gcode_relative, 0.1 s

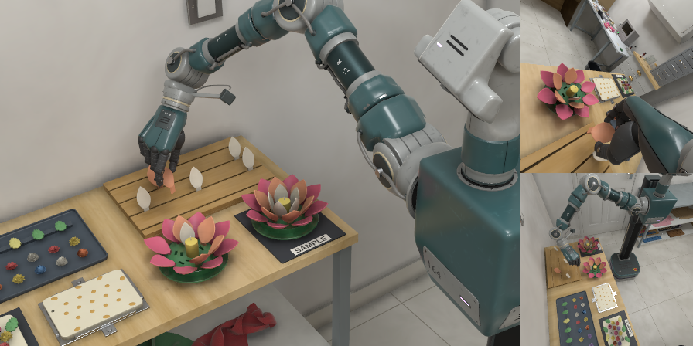R 350 -617 132, 13 -7 -99, 72 69 5, 24, tips 15 20 124, 15 72 125, 6 45 65, -10 42 58, -22 41 52. Base. Camera 659 681 1035, -30 -76 -57, -91 40 -5

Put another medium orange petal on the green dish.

G91 G1 X4.7 Y17.7 Z0.1 A0.0 B0.2 C8.6 S8.6
